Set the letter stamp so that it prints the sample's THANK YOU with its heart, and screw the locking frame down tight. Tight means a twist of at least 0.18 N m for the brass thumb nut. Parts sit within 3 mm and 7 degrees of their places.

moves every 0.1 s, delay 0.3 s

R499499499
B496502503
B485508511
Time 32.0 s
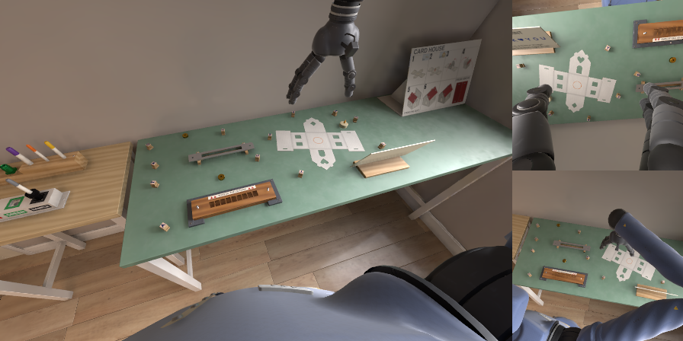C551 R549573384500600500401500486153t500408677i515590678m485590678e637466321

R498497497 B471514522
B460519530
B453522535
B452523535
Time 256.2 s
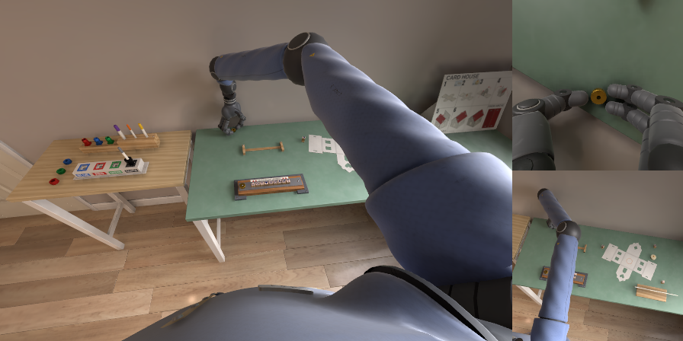C551 R468672462500600500423500436028t500474659i515524660m485524660e533549380

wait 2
Rt500504500i500498500m500498500
Rt500507500i500495500m500495500
Rt500506500
Ri500495500m500495500
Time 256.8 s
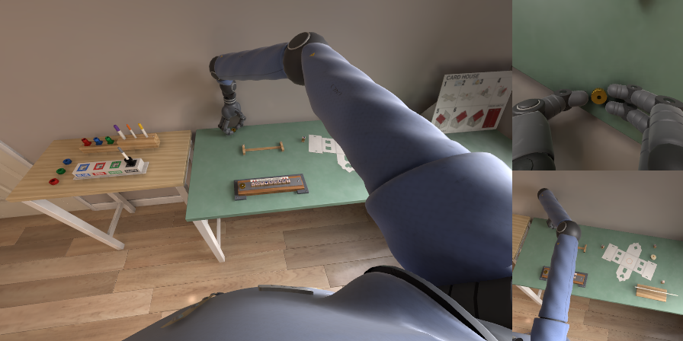C551 R468672462500600500423500436028t500474659i515524660m485524660e533549380

Rt500498500i500499500m500495500
Rt500497500m500495500
Ri500501500m500495500
Rt500500499i500499500m500500499
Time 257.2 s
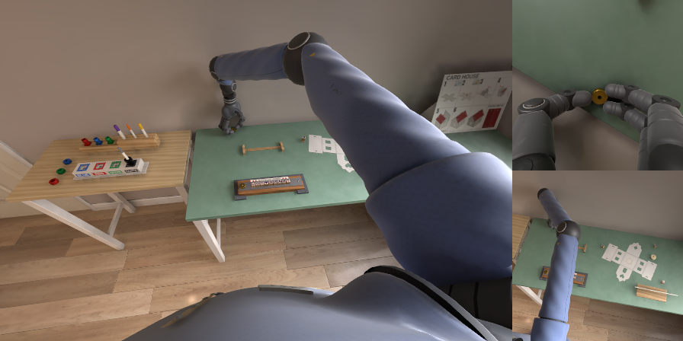C551 R468672462501600500423500436018t500480659i515520660m485520660e533549380

Rt500503499i500497499m500499499
hold
hold
Rt500502499
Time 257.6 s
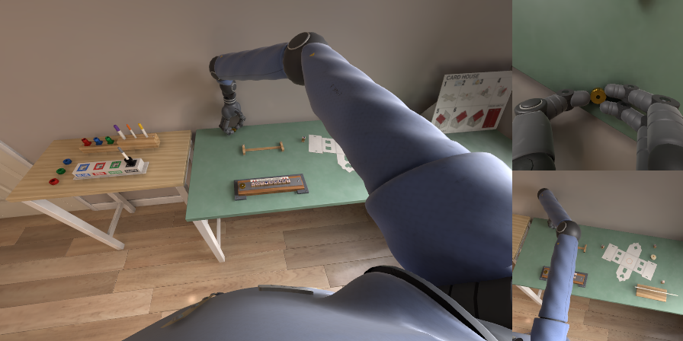C551 R468672462501600500423500436018t500477659i515520660m485515660e533549380

Rt500503499i500498499m500499500
Ri500497499m500498499
Rt500503499
Rt500503499i500496499m500497499
R499497498
R500494498
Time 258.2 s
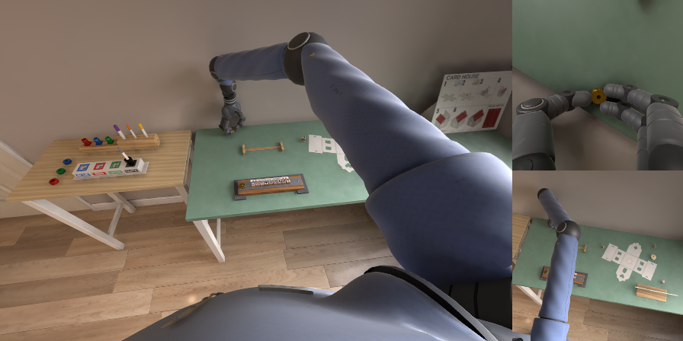C551 R468672462501600500423500436015t500479658i515519660m485515659e533549380

R504487493500497501500m500498499
R509479487500493501500
R519475477500486500500
R527477466500480500500
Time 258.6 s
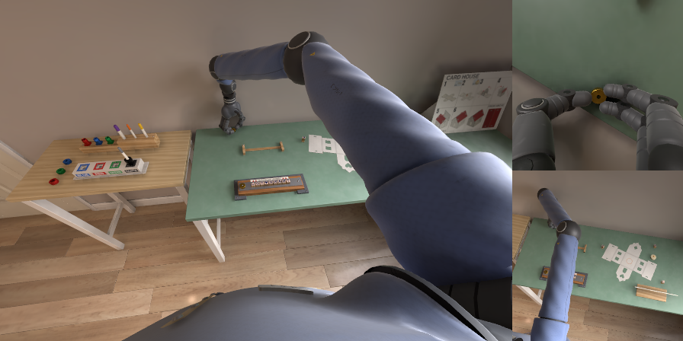C551 R468671462501600500423500436014t500480658i515518660m485514660e533548380

R534480458500475500500
R540486451499470500500t500504498i500496498m500497499e556470496
R543491447498467500500t500505498i500495498e556470492
R543496446498467500500e553476490
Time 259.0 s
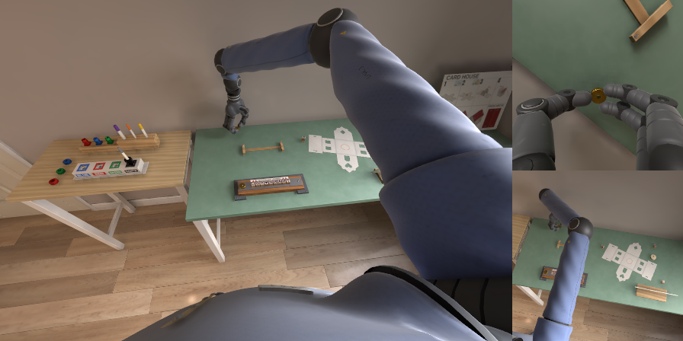C551 R476662452500600501438501422014t500480658i515518660m485514660e552536381

R543498446499467500500e551480488
R543499447499467500500i500495497e547483487
R544499447498467500500e546484485
R543499446498468500500e544485484
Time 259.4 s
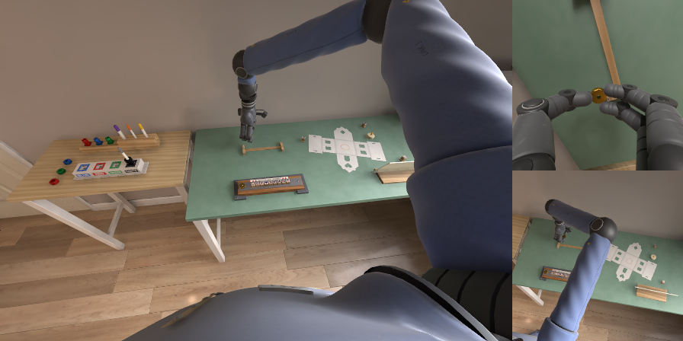C551 R494658430500600501481501402014t500480658i515518661m485514660e577522378

R543498446499468500500e543486482
R544498447499467499500e541487481
R544500447499467499500e541491480
R543501447499467500500e541493478
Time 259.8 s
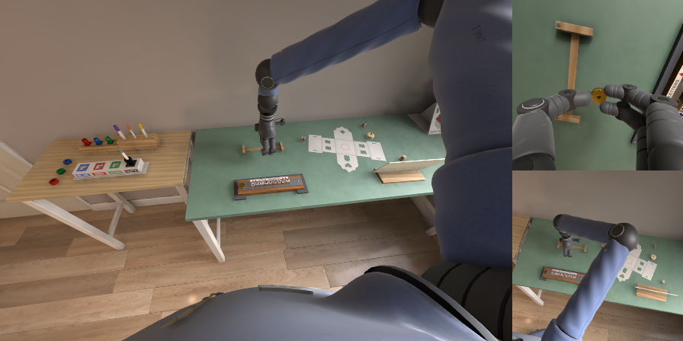C551 R513658408499600501530501405014t500480658i515518661m485514660e598514371

R540503450498470500500e544508479
R535505456499474499500e552529480
R527505467499480499500e546536483
R515504481499488499500e529525489
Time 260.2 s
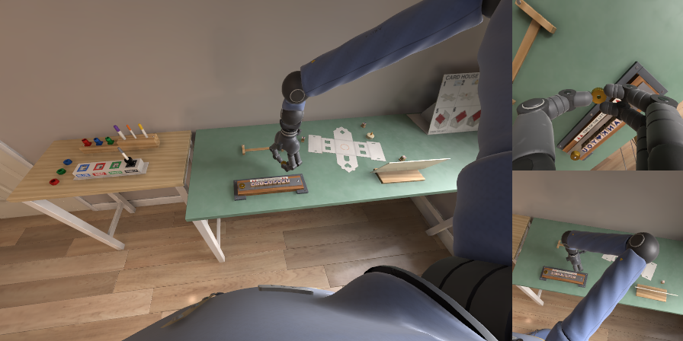C551 R533659385499600501572501431014t500480658i515518660m485514660e617508361

R505501492499495499500e511514496
R500499498t500503499m500497498e506505498
R499499499500500500500t500502500i500496498
hold
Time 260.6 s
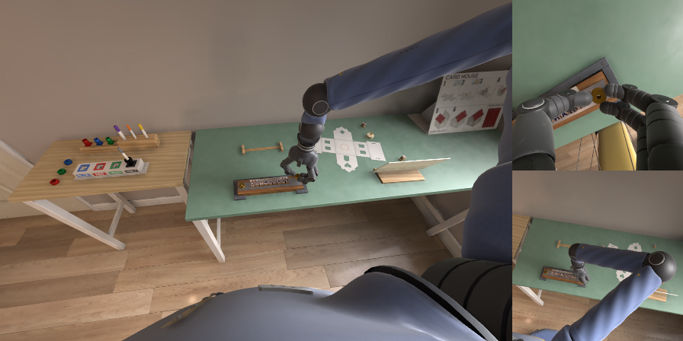C551 R544661370499600500590501456014t500480658i515518660m485514660e635519354

hold
Rt500503499m500498499
hold
hold
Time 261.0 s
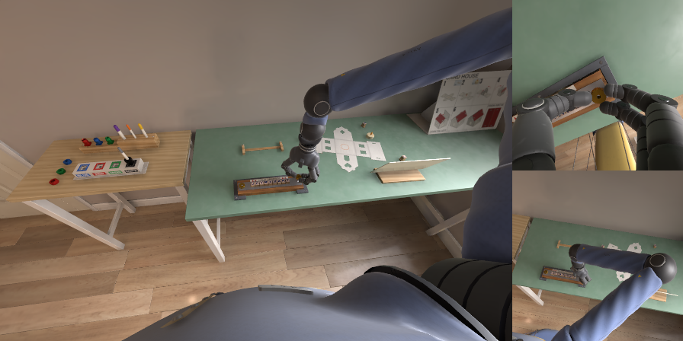C551 R545661370500600500590500457014t500480659i515518660m485514660e637520354

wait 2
R499499498
R498501496e503508500
R498502495e504513500
R499503497e506515499
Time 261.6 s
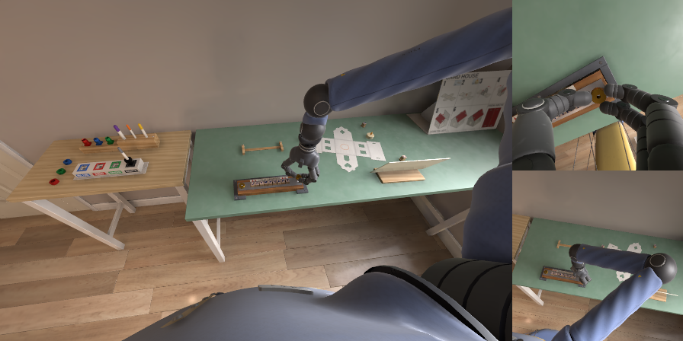C551 R545661370500600500590500457014t500480659i515518660m485514660e636520354

R499502499e507515498
R499503499e507515498
R499502499e507515498
R499502498e507515498
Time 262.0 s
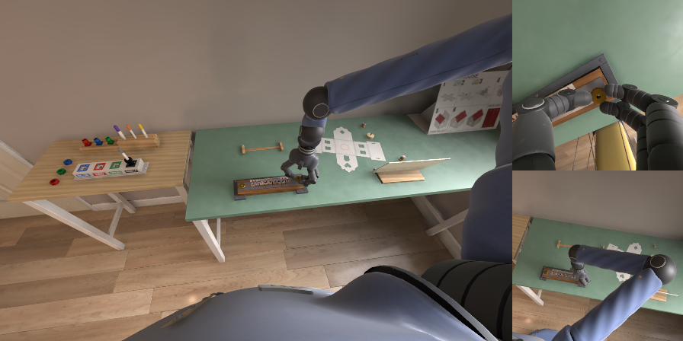C551 R545663369500600500590500457014t500480659i515518660m485514660e637524354

R499502499e506514498
R499503499t500504498e506511498
R499502499i500495498m500497499
R499498499i500495498
